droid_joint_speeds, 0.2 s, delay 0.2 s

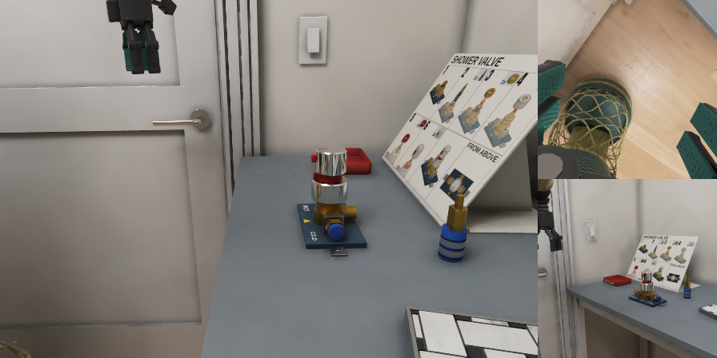R joints 152 28 49 110 -41 -74 55, 601 -68 240, 1 0 -100, 0 -100 0, 112. Torso joints 470. Base. Camera 513 -878 278, 39 86 -33, 91 -41 -1

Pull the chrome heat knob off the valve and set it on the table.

[0.01, 0.00, 0.00, 0.01, 0.00, 0.00, 0.01, 0.00, 0.000, 0.181, 0.000, -0.01]
